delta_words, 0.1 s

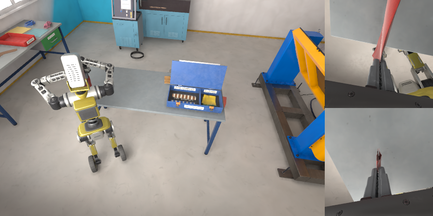R -790 1221 1582, 0 100 -1, 98 0 -17, 2. L -830 1220 1362, 0 100 0, 98 0 -17, 2. Base. Camera 1386, 2 73 68, 100 -2 0

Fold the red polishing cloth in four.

R right 3 down 3 close 1 L right 3 down 3 near 1 close 2 B500500500
